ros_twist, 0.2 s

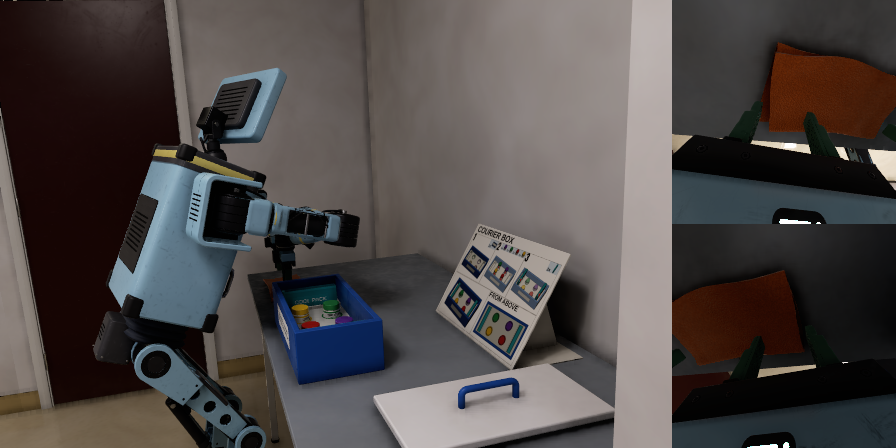R 345 85 69, 2 12 -99, -28 -95 -12, 58. L 406 290 68, -5 -12 -99, -29 -95 13, 59. Base. Camera -360 -1501 591, 49 85 -19, 86 -51 -6

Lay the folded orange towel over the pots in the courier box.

right_twist: {linear: {x: 0.050, y: -0.009, z: -0.095}, angular: {x: 0.04, y: 0.00, z: 0.09}}
right_gripper: {position: 0.058}
left_twist: {linear: {x: 0.034, y: -0.002, z: -0.095}, angular: {x: 0.00, y: -0.04, z: 0.08}}
left_gripper: {position: 0.059}
cmd_vel: {linear: {x: 0.000, y: 0.000}, angular: {z: 0.00}}
